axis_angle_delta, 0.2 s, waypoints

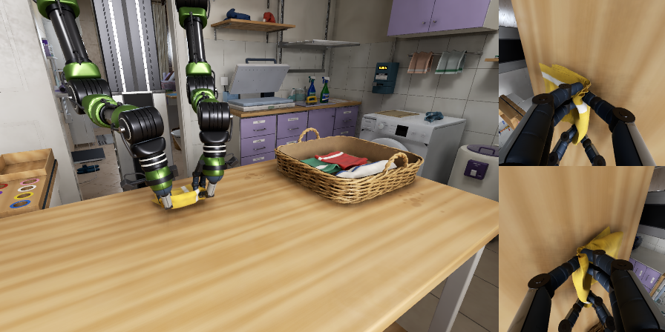R 528 -60 915, -49 19 -85, -87 0 50, 0, tips 0 -8 146, 12 7 147, -12 7 148. L 529 43 916, -49 -14 -86, 87 0 -50, 0, tips 0 7 146, 12 -7 148, -12 -7 148. Base. Camera 1187 -195 1263, -79 49 -36, 53 85 0

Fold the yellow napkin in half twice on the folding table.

right position: 0.1 0.0 0.3; rotation: 0.45 -0.89 -0.08 0.5; gripper: 4.1; thumb: 0.0 -2.2 -0.1; index: 0.0 2.2 -0.1; middle: 0.0 2.2 -0.2
left position: 0.0 0.0 0.2; rotation: 0.78 -0.62 -0.06 0.5; gripper: 4.1; thumb: 0.0 2.3 -0.1; index: 0.0 -2.2 -0.2; middle: 0.0 -2.2 -0.1
base: 0.0 0.0 0.0
